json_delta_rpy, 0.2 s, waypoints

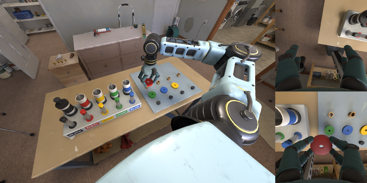R 398 -326 187, 0 -2 -100, -17 -99 2, 36, tips 20 -25 130, 19 27 131, -19 30 131, -19 -29 131. L 442 361 323, 0 0 -100, 0 -100 0, 112, tips 19 66 131, 19 -66 131, -19 -66 131, -19 66 131. Base. Head -35 52. Camera 114 -44 589, 50 -36 -79, -58 -81 0

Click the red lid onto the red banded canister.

{"right": {"position": {"x": 19.1, "y": 68.3, "z": 14.4}, "rotation": {"roll": 0.6, "pitch": 0.1, "yaw": 0.0}, "grip": 0.19, "thumb": {"thumb_x": -1.2, "thumb_y": 21.2, "thumb_z": -7.2}, "index": {"index_x": 1.0, "index_y": -33.0, "index_z": -14.0}, "middle": {"middle_x": 1.0, "middle_y": -37.0, "middle_z": -15.0}, "ring": {"ring_x": 1.0, "ring_y": 36.0, "ring_z": -15.0}}, "left": {"position": {"x": -0.1, "y": 0.4, "z": -0.3}, "rotation": {"roll": -0.1, "pitch": -0.1, "yaw": 0.0}}, "base": {"forward": 0.1, "left": 0.0, "turn_left": 0.0}}
